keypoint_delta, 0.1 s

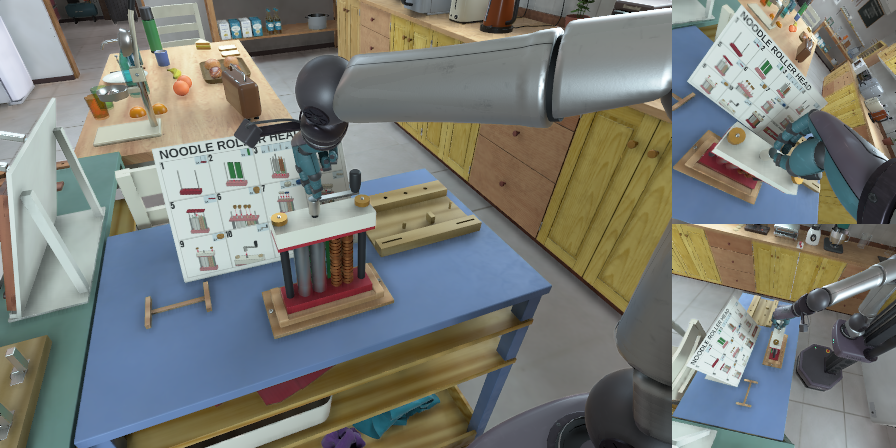R -46 364 568, 9 99 5, -34 -2 94, 4, tips 15 37 125, 24 56 126, 6 56 126, -10 40 66, -21 39 59. Base. Camera 645, -2 61 79, 100 3 0

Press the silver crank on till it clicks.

R500502500499500503502500495t500505500i500496500m500495500r499500500l500500500 B500500500
